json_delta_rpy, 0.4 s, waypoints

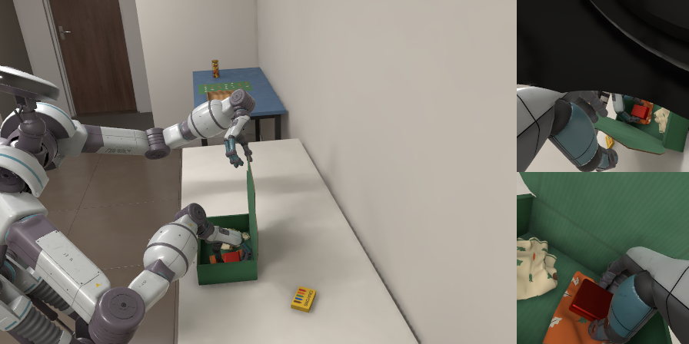R 695 -72 29, 7 0 -100, 100 -5 7, 56, tips 21 19 153, 34 94 155, 9 95 154. L 778 189 305, 28 -45 -85, 62 76 -20, 60, tips 22 -18 153, 33 -98 155, 9 -98 154. Base. Camera 636 -1301 1041, 12 88 -47, 99 -15 -3

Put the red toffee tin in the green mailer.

{"right": {"position": {"x": 0.0, "y": 0.1, "z": 0.6}, "grip": 0.59, "thumb": {"thumb_x": 0.0, "thumb_y": -5.3, "thumb_z": 0.0}, "index": {"index_x": 0.0, "index_y": 8.0, "index_z": 0.0}, "middle": {"middle_x": 0.0, "middle_y": 8.5, "middle_z": 0.1}}, "left": {"position": {"x": -0.1, "y": 0.3, "z": 0.0}, "grip": 0.50, "thumb": {"thumb_x": 0.1, "thumb_y": 0.2, "thumb_z": 0.0}, "index": {"index_x": 0.0, "index_y": 0.4, "index_z": 0.0}, "middle": {"middle_x": 0.0, "middle_y": -0.3, "middle_z": 0.0}}, "base": {"forward": 0.0, "left": 0.1, "turn_left": 0.0}}
